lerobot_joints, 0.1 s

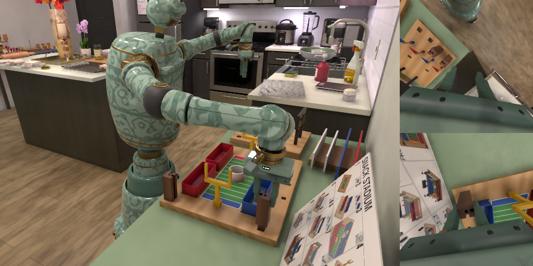R joints 96 60 -90 55 -122 104 67, 546 -553 123, 1 1 -100, -96 27 0, 31. L joints 117 59 -89 116 149 -125 119, 428 266 266, -1 0 -100, -27 96 0, 45. Torso joints 282. Base. Camera 502 -1142 566, -19 89 -41, 98 21 0
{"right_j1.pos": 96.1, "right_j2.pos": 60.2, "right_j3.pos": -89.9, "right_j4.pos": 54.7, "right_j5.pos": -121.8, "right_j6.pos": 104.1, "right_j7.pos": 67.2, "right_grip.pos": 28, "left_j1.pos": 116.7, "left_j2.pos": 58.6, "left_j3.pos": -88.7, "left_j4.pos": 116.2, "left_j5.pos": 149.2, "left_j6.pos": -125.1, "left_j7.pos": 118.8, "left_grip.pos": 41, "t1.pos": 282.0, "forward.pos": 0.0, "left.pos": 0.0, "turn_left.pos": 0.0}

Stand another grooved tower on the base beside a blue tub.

{"right_j1.pos": 95.9, "right_j2.pos": 60.2, "right_j3.pos": -89.9, "right_j4.pos": 54.7, "right_j5.pos": -121.8, "right_j6.pos": 103.9, "right_j7.pos": 67.3, "right_grip.pos": 19, "left_j1.pos": 116.7, "left_j2.pos": 58.6, "left_j3.pos": -88.7, "left_j4.pos": 116.2, "left_j5.pos": 149.2, "left_j6.pos": -125.1, "left_j7.pos": 118.8, "left_grip.pos": 41, "t1.pos": 282.1, "forward.pos": 0.0, "left.pos": 0.0, "turn_left.pos": 0.0}
